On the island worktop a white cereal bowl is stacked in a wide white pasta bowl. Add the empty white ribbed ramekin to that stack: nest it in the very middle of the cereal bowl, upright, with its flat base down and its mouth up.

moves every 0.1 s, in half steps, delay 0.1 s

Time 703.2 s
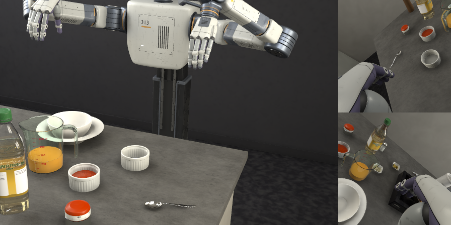C523 R406592635500600500466500406096t515488623i521606624m504606625r487607622l472604602e373586717 L529604611500600500534500594096t515512623i521394624m504394625r487393622l472396602e606598655

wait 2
Li501500500r500511501l500502501
Li502500500m501500500r500542494l502524507
Li502500500m502500500r502564467l506554496
Lr503552448l507562468
Lr502524453l504538454
Li501500500l501512464
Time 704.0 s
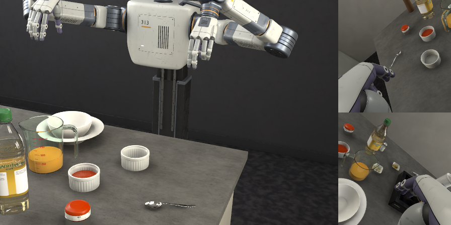C523 R406592634500600500466500406096t515488623i521606624m504606625r487607622l472604602e373586717 L529604611500600500534500594096t515512623i523394624m506394625r489457592l477449598e606598655

Ll500500484
Lr500500498l501500495
R498500500 L493508495r500500499
R494500503 L484518484l501500498
R488500504 L467534470l500500499
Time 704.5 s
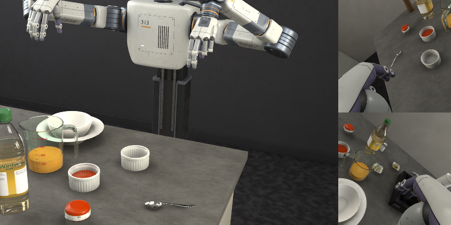C523 R406592635500600500466500406096t515488623i521606624m504606625r487607622l472604602e373586717 L528605611500600499534500594096t515512623i524395624m506394625r490460567l479461561e606598655

R482500505 L453550458
R477500505 L440562450
R471500510 L435570445
R468502513 L435568443500502500500
R466500513 L433570441
